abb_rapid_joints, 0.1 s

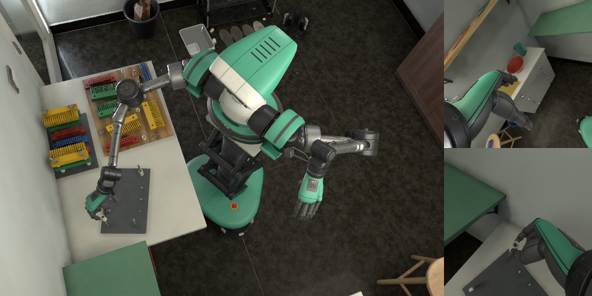R joints 83 36 -91 73 55 -50 79, 675 -154 186, 12 32 -94, 93 -36 0, 5, tips 16 32 124, 16 60 125, 7 45 63, -10 43 56, -22 42 51. L joints 93 129 -34 139 109 -98 44, 198 401 482, 1 0 -100, -87 -50 -1, 96, tips 15 12 123, 21 -106 124, 4 -106 125, -13 -107 122, -28 -104 102. Torso joints 333. Base. Camera 727 388 1766, -35 -22 -91, -65 75 7
T_ROB_R: MoveAbsJ [83.3,35.6,-90.9,73.0,55.0,-50.0,78.7], vmax, fine, tool0;
T_ROB_R: g_MoveTo 5.4;
T_ROB_R: Set_thumb [15.9,32.3,124.4];
T_ROB_R: Set_index [15.8,60.1,125.3];
T_ROB_R: Set_middle [6.6,45.2,63.2];
T_ROB_R: Set_ring [-10.3,42.8,56.1];
T_ROB_R: Set_little [-22.1,42.0,51.0];
T_ROB_L: MoveAbsJ [92.5,129.4,-33.8,139.4,108.8,-97.5,44.2], vmax, fine, tool0;
T_ROB_L: g_MoveTo 96.0;
T_ROB_L: Set_thumb [15.1,12.0,123.1];
T_ROB_L: Set_index [21.1,-105.7,124.2];
T_ROB_L: Set_middle [4.0,-106.2,125.3];
T_ROB_L: Set_ring [-12.5,-106.9,121.5];
T_ROB_L: Set_little [-28.1,-104.4,102.2];
Set_torso [333.0];
Set_base [0.0,0.0,0.0];

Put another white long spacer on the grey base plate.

T_ROB_R: MoveAbsJ [82.6,35.4,-91.0,72.2,54.6,-49.3,78.8], vmax, fine, tool0;
T_ROB_R: g_MoveTo 0.0;
T_ROB_R: Set_thumb [17.8,44.1,121.2];
T_ROB_R: Set_index [17.3,49.9,122.3];
T_ROB_R: Set_middle [6.6,45.2,63.1];
T_ROB_R: Set_ring [-10.7,42.3,55.6];
T_ROB_R: Set_little [-21.7,42.0,51.1];
Set_base [0.0,0.1,0.0];
